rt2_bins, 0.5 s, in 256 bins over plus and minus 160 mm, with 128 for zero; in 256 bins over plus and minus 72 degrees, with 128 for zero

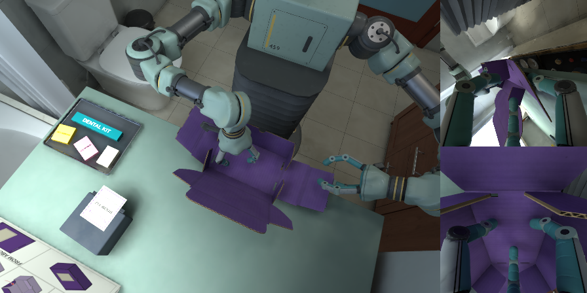R 475 -24 21, 1 18 -98, -84 53 9, 64, tips 0 -40 146, 34 20 146, -34 20 147. L 450 232 61, -4 -85 -53, 3 53 -85, 52, tips 0 35 146, 29 -17 146, -29 -17 146. Base. Camera 770 7 745, -38 -11 -92, -38 93 4

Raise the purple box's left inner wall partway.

0 128 128 128 128 128 128 119 128 128 128 128 128 128 128 128 128 140 87 176 128 128 128 162 128 128 128 128 128 128 128 128 128 128 128 128
